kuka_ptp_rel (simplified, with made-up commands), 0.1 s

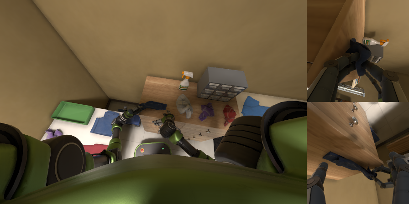R joints -43 -31 127 -47 -75 -68, 354 -88 238, 44 29 -85, -60 80 -3, 126, tips 0 -75 145, 12 74 146, -12 74 147. L joints 12 -5 62 123 -92 53, 461 72 202, 48 -85 -20, 10 -17 98, 0, tips 0 12 145, 12 -4 146, -12 -5 146. Torso joints 728. Base. Camera 95 -5 1015, 46 -4 -89, -8 -100 0

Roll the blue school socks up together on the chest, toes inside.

L: PTP_REL {A1 0.58, A2 0.01, A3 -0.27, A4 -0.32, A5 -0.54, A6 0.05}
